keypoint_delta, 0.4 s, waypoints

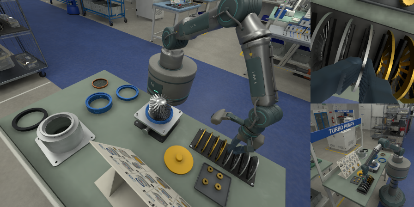R 416 585 335, 0 100 1, -81 -1 58, 3. Base. Camera 647, 7 69 72, 100 -10 0

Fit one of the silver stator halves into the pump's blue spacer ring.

R496436502489501506497500501 B500500500
